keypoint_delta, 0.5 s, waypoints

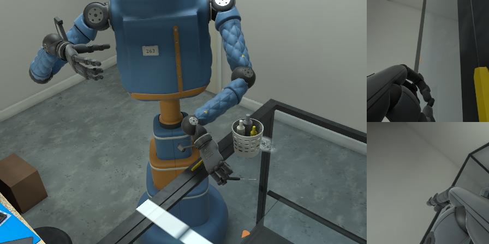R -285 508 1058, 100 2 -7, -7 10 -99, 96, tips 17 -13 122, 29 106 124, 6 107 125, -18 107 121. L 92 922 916, 63 76 -12, -3 18 98, 0, tips 17 -33 108, 25 -55 108, 6 -44 75, -13 -40 67. Camera 1934, -4 59 81, 100 6 0

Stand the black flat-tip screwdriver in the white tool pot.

R500500500500500500500500500 L500502501501500501501500501t501494497i500506497m500500498r500500497
